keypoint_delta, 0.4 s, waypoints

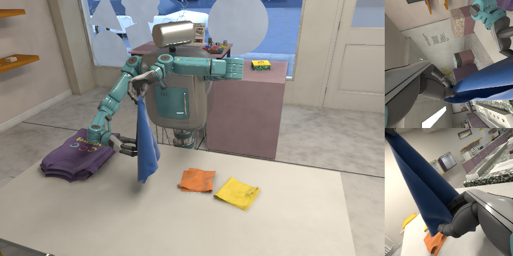R -249 631 1005, 95 25 19, 19 0 -98, 32, tips 15 23 124, 21 71 125, 4 71 125. L -224 402 966, 2 46 -89, 98 18 12, 0, tips 13 -42 125, 22 -48 125, 4 -48 126. Base. Camera 1618, -2 48 88, 100 4 0

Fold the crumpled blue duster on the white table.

R501500500502500496500500505t500503500i500498500m500497500 L500500500t506464481i496522488m501514492 B500500500
